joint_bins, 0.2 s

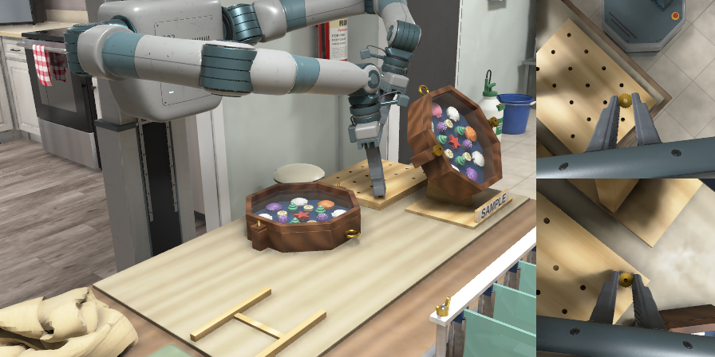R joints 89 -1 -102 82 -98 72 -125, 612 149 50, 15 9 -98, 51 -86 0, 22. L joints 112 65 -122 116 -70 73 96, 467 334 116, -18 -23 -96, -79 61 0, 20. Torso joints 652. Base. Camera 1359 -962 566, -66 66 -34, 72 69 -5

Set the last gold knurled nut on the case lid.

129 128 129 128 129 129 128 19 128 128 128 128 128 128 128 20 128 128 128 128
